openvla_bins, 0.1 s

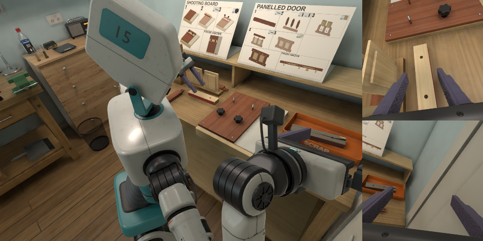R 307 44 388, 87 -16 46, 48 21 -85, 128. L 101 -193 1175, 62 76 20, -65 64 -42, 64. Base. Camera 1562, -13 -75 -65

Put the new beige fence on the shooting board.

128 128 128 128 128 128 255 129 130 129 128 128 128 128 128 128 128
